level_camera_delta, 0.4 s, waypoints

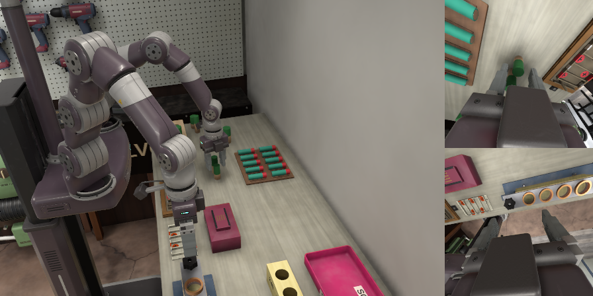R -116 620 644, 0 100 0, 18 0 -98, 94. L -69 778 1177, 0 100 0, -90 0 -44, 47. Base. Camera 843, -3 52 86, 100 6 0

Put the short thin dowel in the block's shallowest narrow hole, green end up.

R500500500500500500500 L500518500500500500500 B500500500
